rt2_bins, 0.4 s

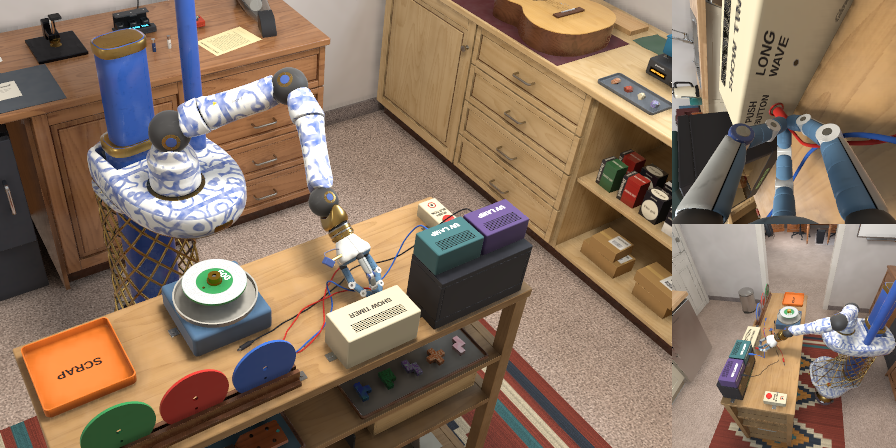R 682 156 56, 80 -1 -60, -58 26 -77, 1, tips 0 -4 146, 7 7 148, -10 7 147. Base. Camera 1575 -841 1385, -55 53 -64, 66 75 5

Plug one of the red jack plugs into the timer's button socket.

0 132 128 127 128 128 128 255 128 128 128 128 128 128 128 128 128 128 128 128
